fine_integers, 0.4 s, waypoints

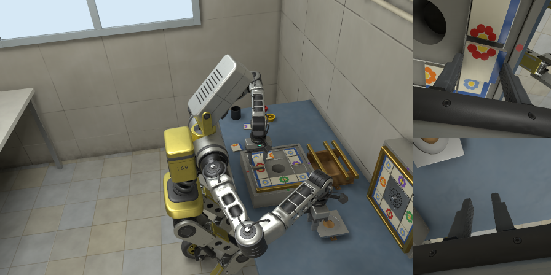R 352 -398 162, 0 0 -100, -5 -100 0, 28. L 275 20 114, -1 0 -100, -100 4 1, 55. Base. Camera -69 -1103 1161, 8 79 -61, 98 -16 -8
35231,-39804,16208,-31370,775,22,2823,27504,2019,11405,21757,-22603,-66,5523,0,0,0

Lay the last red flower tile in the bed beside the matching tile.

35211,-39786,16220,-31368,778,24,2823,27636,1985,10530,21731,-22742,-48,4519,1,-1,2
